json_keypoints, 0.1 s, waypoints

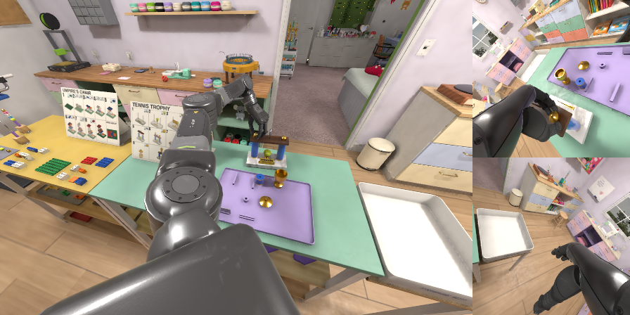R 457 -210 381, 0 0 -100, 100 0 0, 96, tips 15 -12 123, 21 106 124, 4 106 125, -13 107 122, -28 104 102. L 377 625 166, 0 0 -100, -36 93 0, 20, tips 16 -26 125, 24 -61 126, 6 -62 126, -10 -43 56, -22 -42 51. Base. Head 66 42. Camera 34 77 610, 29 67 -68, 91 -41 -2
{"right": {"points": [457.1, -209.6, 500.6, 399.0, -209.6, 380.7, 515.0, -209.6, 380.6], "thumb": [15.0, -12.0, 123.1], "index": [21.1, 105.6, 124.2], "middle": [4.0, 106.3, 125.3], "ring": [-12.5, 106.7, 121.6], "little": [-28.1, 104.4, 102.2]}, "left": {"points": [377.0, 624.6, 286.2, 369.9, 643.4, 166.2, 384.4, 606.1, 166.2], "thumb": [16.4, -26.5, 124.6], "index": [24.1, -60.9, 126.1], "middle": [6.0, -62.2, 125.7], "ring": [-10.3, -43.2, 56.1], "little": [-22.0, -42.3, 51.1]}, "base": [0.0, 0.0, 0.000], "head": [1.147, 0.738]}

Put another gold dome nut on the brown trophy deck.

{"right": {"points": [456.7, -209.7, 500.8, 398.5, -209.7, 380.9, 514.5, -209.7, 380.7], "thumb": [14.9, -12.0, 123.1]}, "left": {"points": [375.5, 625.0, 286.1, 363.9, 642.1, 166.1, 388.1, 607.9, 166.2], "thumb": [16.1, -26.0, 124.5], "index": [23.8, -61.5, 125.9], "middle": [6.0, -63.6, 125.8], "ring": [-10.4, -43.5, 55.9], "little": [-21.6, -42.2, 51.1]}, "base": [-0.5, 0.5, 0.001]}
